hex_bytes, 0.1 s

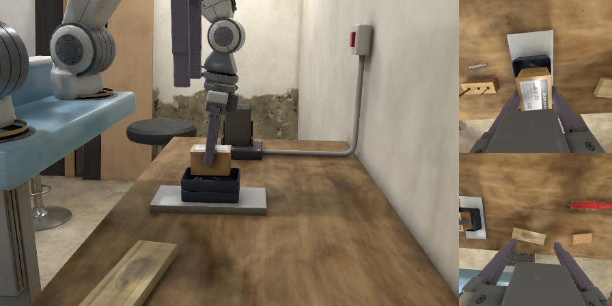R -50 52 553, 0 100 0, -8 0 -100, 80. L -39 256 904, -14 99 1, -5 0 -100, 59. Camera 367, 0 27 96, 100 -1 0

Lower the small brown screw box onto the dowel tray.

8008008008008008000008008008008008008004C8
